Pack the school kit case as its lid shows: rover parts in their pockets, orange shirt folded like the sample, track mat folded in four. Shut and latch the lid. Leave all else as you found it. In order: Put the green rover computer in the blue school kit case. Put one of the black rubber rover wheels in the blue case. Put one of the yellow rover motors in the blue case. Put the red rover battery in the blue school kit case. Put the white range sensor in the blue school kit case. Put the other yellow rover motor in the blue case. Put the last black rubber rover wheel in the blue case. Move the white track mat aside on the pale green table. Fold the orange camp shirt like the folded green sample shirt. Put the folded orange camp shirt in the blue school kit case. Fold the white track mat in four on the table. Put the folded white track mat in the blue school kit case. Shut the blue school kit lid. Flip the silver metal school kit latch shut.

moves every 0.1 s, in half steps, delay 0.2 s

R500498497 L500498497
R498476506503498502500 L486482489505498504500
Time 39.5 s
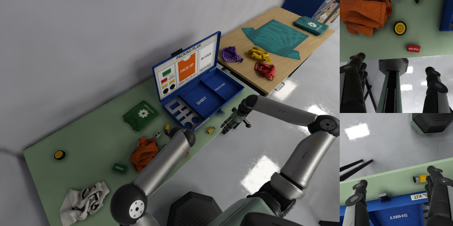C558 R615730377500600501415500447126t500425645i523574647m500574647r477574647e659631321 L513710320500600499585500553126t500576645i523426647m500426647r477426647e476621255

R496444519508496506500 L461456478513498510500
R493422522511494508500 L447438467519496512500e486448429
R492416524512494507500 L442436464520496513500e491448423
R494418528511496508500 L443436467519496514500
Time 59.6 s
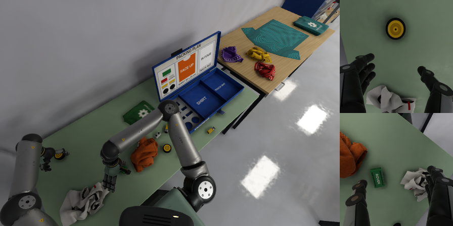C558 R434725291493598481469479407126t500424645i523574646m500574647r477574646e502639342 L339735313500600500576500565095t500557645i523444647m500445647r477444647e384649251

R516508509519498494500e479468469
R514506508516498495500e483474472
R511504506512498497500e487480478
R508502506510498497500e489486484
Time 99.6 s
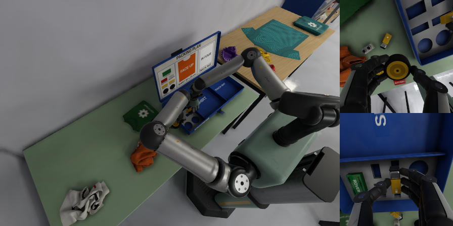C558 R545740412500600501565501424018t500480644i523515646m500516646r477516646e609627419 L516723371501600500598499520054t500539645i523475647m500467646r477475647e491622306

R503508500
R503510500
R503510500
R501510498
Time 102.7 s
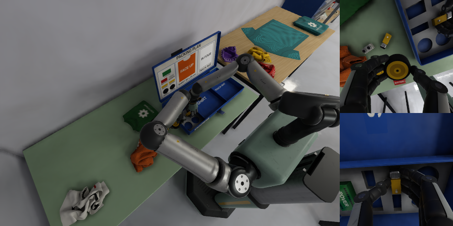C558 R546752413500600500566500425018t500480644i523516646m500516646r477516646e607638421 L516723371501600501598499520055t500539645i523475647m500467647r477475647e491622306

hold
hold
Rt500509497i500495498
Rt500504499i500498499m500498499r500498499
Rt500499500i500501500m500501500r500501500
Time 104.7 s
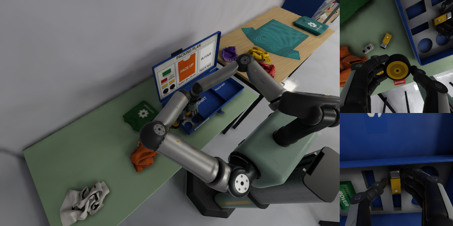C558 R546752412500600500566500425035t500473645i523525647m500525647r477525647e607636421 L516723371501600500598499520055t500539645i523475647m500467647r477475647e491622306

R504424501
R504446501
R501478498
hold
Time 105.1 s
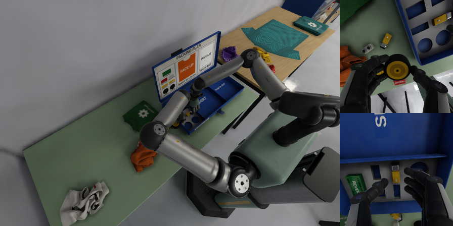C558 R546737413500600500566500425034t500473645i523525647m500525647r477525647e612628421 L516723371501600501598499520055t500539645i523475647m500467647r477475647e491622306

hold
R525490517
R550478533
R561474539e559476522
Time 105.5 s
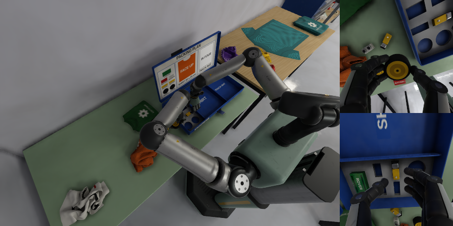C558 R546736413500600500566500425034t500473645i523525647m500525647r477525647e613627421 L516723371501600500598499520055t500539645i523475647m500467647r477475647e491622306

R561476539e557478518
R557476538e557490521
R557476538e561504526 L506500502
R557476538 L530504520500508500500
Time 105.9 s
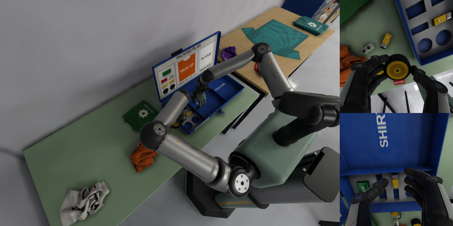C558 R559731422500600500566500425034t500473645i523525647m500525647r477525647e627623426 L516723371501600501598499520055t500539645i523475647m500467647r477475647e491622306

R557480538 L558508539500516500500
R560484540500504500500 L572510547499518502500
R561490539500508500500e561512516 L572510547499518502500
R561494539500508500500e560522517 L572510547502518501500
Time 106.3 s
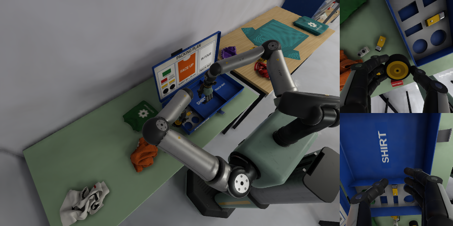C558 R571726430500600500566500425034t500473645i523525647m500525647r477525647e641622430 L524724377501600500599499513055t500539645i523475647m500467647r477475647e496623316

R559494537500508500500 L571510546502518501500
R559494537500508500500 L568510546500518500500
R559494537501510498500 L569510545501518498500
R559494537501510498500 L569510545501516498500
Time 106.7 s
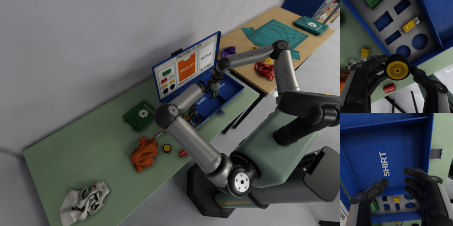C558 R585725439499600499561500421034t500473645i523525647m500525647r477525647e656625433 L540727388500600500600500499055t500539645i523475647m500467647r477475647e506624331

R559492537500508500500 L563512543500516500500
R558492539500508500500 L542528527
R553494535501508498500 L520542507502504501500
R531496519 L502530497
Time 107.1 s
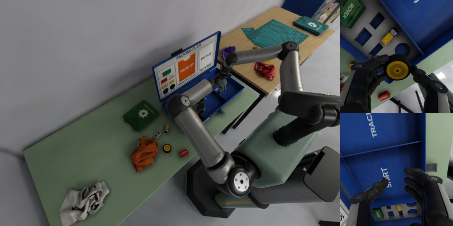C558 R599724449499600499555500417034t500473645i523525647m500525647r477525647e668627432 L555730398500600500599500486055t500539645i523475647m500467647r477475647e517628342

hold
hold
R501498496
L501498498
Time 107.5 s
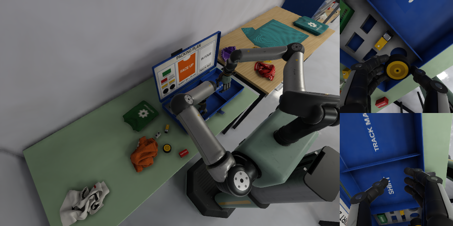C558 R604723453500600500553500415034t500473645i523525647m500525647r477525647e671628432 L556736398500600500599500486055t500539645i523475647m500467647r477475647e517630343

R501498498
hold
L498498496
hold
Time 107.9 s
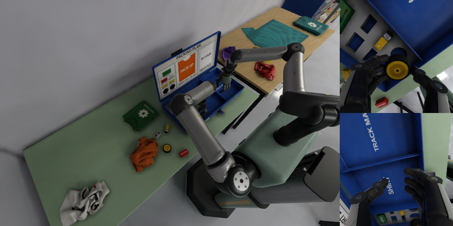C558 R605724453500600500553500415034t500473645i523525647m500525647r477525647e671628432 L556736399500600500599501486055t500539645i523475647m500467647r477475647e517630343

hold
hold
L500500497
L500504497
L502508497
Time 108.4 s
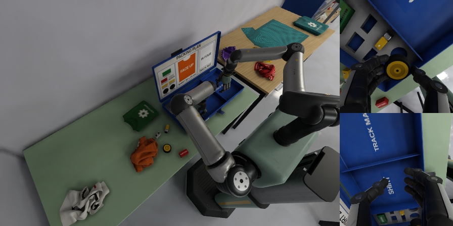C558 R605723453500600500553500415034t500473645i523525647m500525647r477525647e671628432 L556736398500600500599500486055t500539645i523475647m500467647r477475647e517630343

L502508497m500507499r500507499
L502508497
L502510497
L504510495
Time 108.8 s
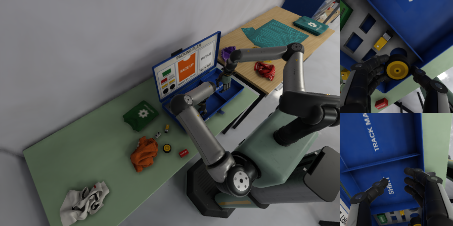C558 R604724453500600500553500415034t500473645i523525647m500525647r477525647e671628432 L556738398500600500599500486055t500539645i523475647m500467647r477475647e517632344

L504510495
L502510497
L502510497
L502508497
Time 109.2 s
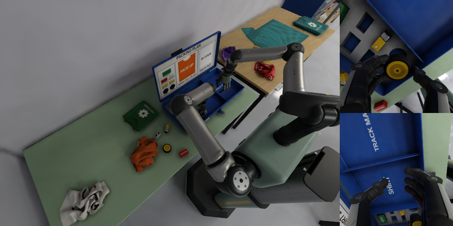C558 R604724453500600500553500415034t500473645i523525647m500525647r477525647e671628432 L557740398500600500599500486055t500539645i523475647m500467647r477475647e517633345

L502508497
L502508497
L502510497
L500510497
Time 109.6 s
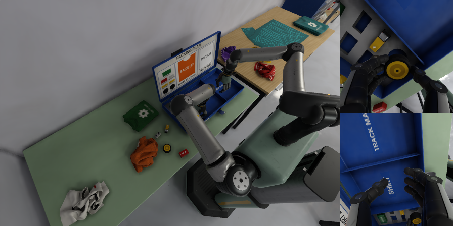C558 R605724453500600500553500415034t500473645i523525647m500525647r477525647e671628432 L557743398500600500599500486055t500539645i523475647m500467647r477475647e517635345

L500510497
L500508497
L500508497
L500510497
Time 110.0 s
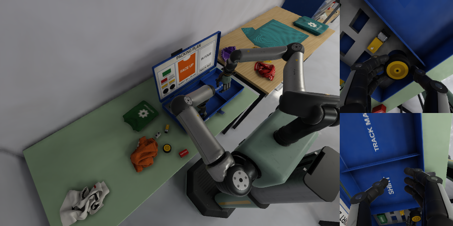C558 R604724453500600500553500415034t500473645i523525647m500525647r477525647e671628432 L558745398500600500599500486055t500539645i523475647m500467647r477475647e518636346

L500510497
L500510497
L500506497
hold
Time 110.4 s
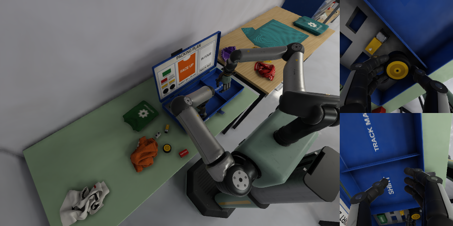C558 R605724453500600500553500415034t500473645i523525647m500525647r477525647e671628432 L558748398500600500599500486055t500539645i523475647m500467647r477475647e518638346

hold
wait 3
L498498496
hold
hold
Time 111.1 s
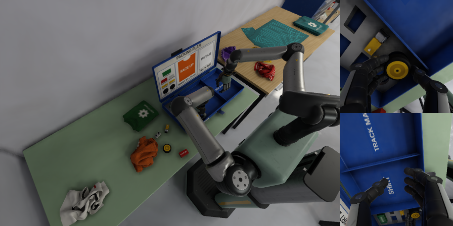C558 R605724453500600500553500415034t500473645i523525647m500525647r477525647e671628432 L557748398500600500599500486055t500539645i523475647m500467647r477475647e518638346

hold
L500500497
L501506498
L501510498
L501510498
L500508497
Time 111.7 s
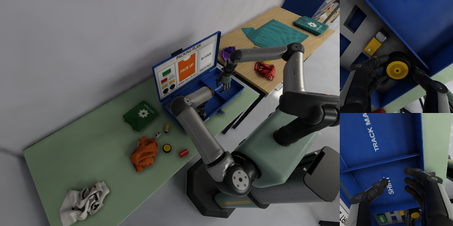C558 R605723453500600500553500415034t500473645i523525647m500525647r477525647e671628432 L557749398500600500599500486055t500539645i523475647m500467647r477475647e518639347

L500506497
L500506497
L500508497
L500508497
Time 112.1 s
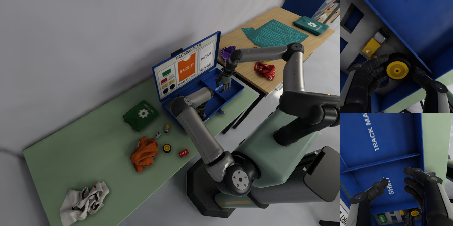C558 R605724453500600500553500415034t500473645i523525647m500525647r477525647e671628432 L557751398500600500599500486055t500539645i523475647m500467647r477475647e518640347

L500506497
L500506497
L500506497
L500506497
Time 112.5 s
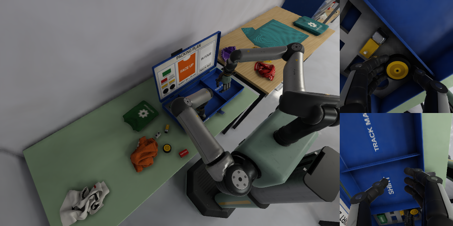C558 R604724453500600500553500415034t500473645i523525647m500525647r477525647e671628432 L557753398500600500599500486055t500539645i523475647m500467647r477475647e518642347

L500498497
hold
hold
hold
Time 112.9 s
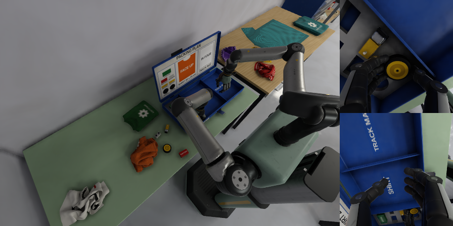C558 R605724452500600500553500415034t500473645i523525647m500525647r477525647e671628432 L557754398500600500599500485055t500539645i523475647m500467647r477475647e518642347

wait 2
Lt500492499i500504499m500504499r500504499
Lt500499500i500501500m500501500r500501500
Lt500501500i500499500m500499500r500499500
hold
Lt500501500i500499500m500499500r500498500
Li500499500m500498500
Lt500504500i500495500m500495500r500495500
Lt500507500i500490500m500494500r500489500
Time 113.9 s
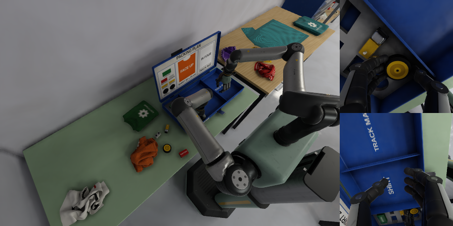C558 R605723453500600500553500415034t500473645i523525647m500525647r477525647e671628432 L557754398500600500599500486058t500541645i523474647m500465647r477473647e518642347

Lt500505500i500488500m500496500r500485499
Lt500502500i500490500r500490500
Lt500499500r500496500
Lt500497500
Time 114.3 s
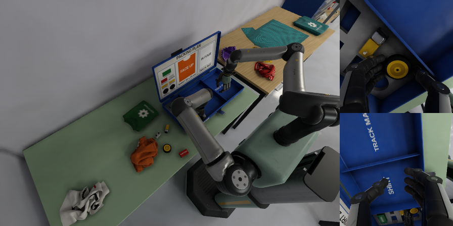C558 R604724453500600500553500415034t500473645i523525647m500525647r477525647e671628432 L557754398500600500599500486068t500546645i523464647m500460647r477461647e518642347

L500484497
L500454497t500496500
L500430497
L501422496
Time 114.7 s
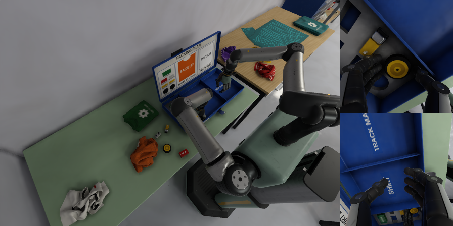C558 R604724453500600500553500415034t500473645i523525647m500525647r477525647e671628432 L557751398499600500599501486066t500544645i523460647m500460647r477459647e518639346

L498436496
L500470497
hold
hold
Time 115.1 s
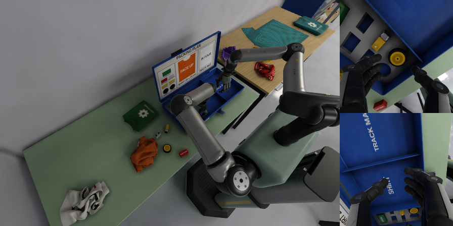C558 R605723452500600500553500415034t500473645i523525647m500525647r477525647e671628432 L557737398499600501599501486064t500542645i523460647m500460647r477459647e517631344

hold
L495496484500486500500t500498500i500503500m500502500r500503500
L487492470501472498500t500496500i500502500r500502500
L484492465501466498500t500499500i500501500m500501500r500501500
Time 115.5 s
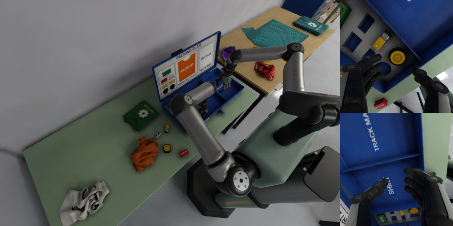C558 R604724453500600500553500415034t500473645i523525647m500525647r477525647e671628432 L557737398500600500599500487064t500542645i523460647m500460647r477460647e516631343

L484492465500466500500t500498500i500501500m500501500r500501500
L486492469500468500500t500500499
L486492469500468500500
L485494466500468500500
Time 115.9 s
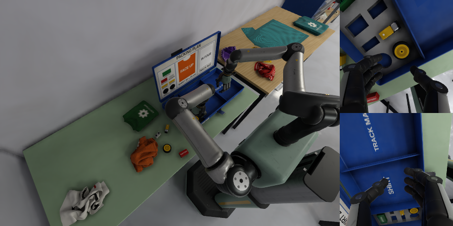C558 R604723452500600500553500415034t500473645i523525647m500525647r477525647e671628432 L554735391500600500599500512061t500540645i523462647m500461647r477461647e509632338

L485492466500468500500
L484492468500468500500
L484492468500468500500
L487494468498468499500
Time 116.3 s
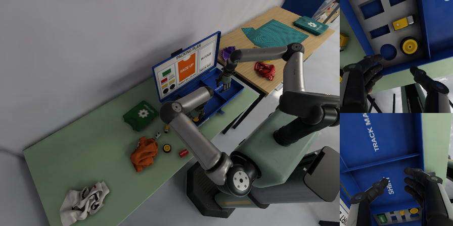C558 R605723453500600500553500415034t500473645i523525647m500525647r477525647e671628432 L550734384500600500593500536060t500540645i523462647m500462647r477462647e504632333

L487492468500468497500
L484492468501468498500
L485494466500468500500e488484476
L488500466500468500500e494476481
